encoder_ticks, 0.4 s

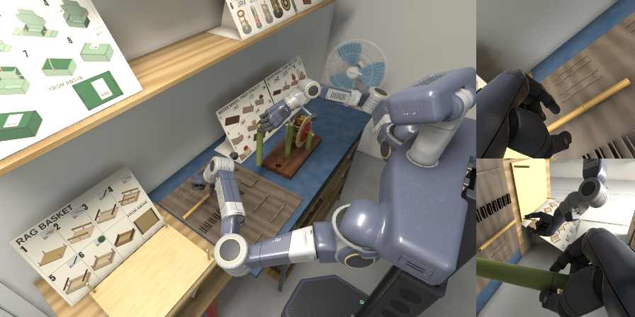R joints 53 91 -73 95 109 -51 -81, 567 -107 337, 74 16 -66, -22 98 -1, 13, tips 16 25 124, 16 63 126, 6 44 67, -10 42 59, -22 41 54. L joints 32 76 -79 75 48 -68 44, 648 162 150, 0 -1 -100, -100 0 0, 15, tips 15 -26 124, 15 -68 125, 6 -43 75, -10 -40 67, -21 -39 60. Torso joints 628. Base. Camera 80 653 990, 46 -57 -67, -79 -61 -2
2650,3085,1220,3126,3287,1472,1126,13,16,25,124,16,63,126,6,44,67,-10,42,59,-22,41,54,2414,2908,1149,2896,2600,1273,2546,15,15,-26,124,15,-68,125,6,-43,75,-10,-40,67,-21,-39,60,628,0,0,2048

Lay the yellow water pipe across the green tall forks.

2652,3084,1221,3127,3288,1471,1125,0,16,31,123,16,58,125,6,44,66,-10,42,58,-21,41,53,2413,2909,1149,2898,2599,1272,2547,14,15,-26,124,15,-68,125,6,-43,75,-10,-40,67,-22,-39,59,628,0,0,2048
